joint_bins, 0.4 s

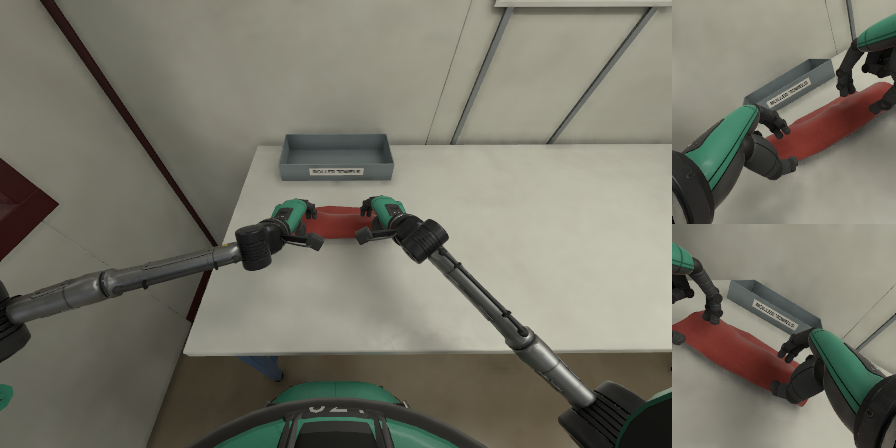R joints 13 29 -32 114 3 -49 44, 513 -84 864, 33 24 -91, 93 8 36, 37, tips 15 21 124, 24 73 125, 6 73 125, -10 40 66, -21 39 59. L joints 50 49 -78 115 -3 -50 88, 503 67 864, 33 -25 -91, -93 9 -37, 37, tips 15 -20 124, 23 -73 125, 6 -73 125, -10 -41 66, -21 -39 59. Torso joints 289. Base. Head 0 46. Camera 113 -1 1340, 64 0 -77, 0 -100 0

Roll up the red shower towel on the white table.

116 132 130 141 122 127 132 98 128 128 128 128 128 128 128 128 128 128 128 128 128 128 128 124 133 125 140 121 121 133 100 128 128 128 128 128 128 128 128 128 128 128 128 128 128 128 128 142 129 128 128 128
